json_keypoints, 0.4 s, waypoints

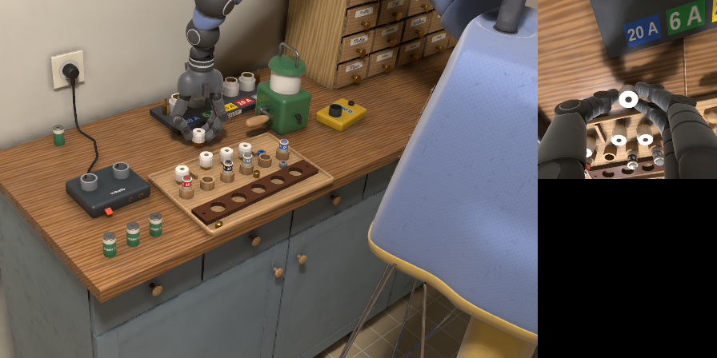R 696 32 906, 0 0 -100, -55 -83 -1, 23, tips 0 -24 176, 15 21 178, -15 22 178. Camera -201 1221 1817, 41 -71 -57, -83 -55 9
{"arm": {"points": [695.8, 31.0, 1026.0, 708.1, 49.4, 906.1, 684.4, 13.6, 905.9], "thumb": [0.0, -24.0, 176.2], "index": [15.2, 20.8, 178.1], "middle": [-15.2, 22.2, 177.8]}}

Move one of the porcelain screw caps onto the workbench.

{"arm": {"points": [696.7, 31.3, 1015.5, 704.9, 43.5, 895.6, 689.3, 20.1, 895.5], "thumb": [0.0, -13.2, 172.9], "index": [15.2, 12.4, 175.7], "middle": [-15.2, 13.2, 174.8]}}
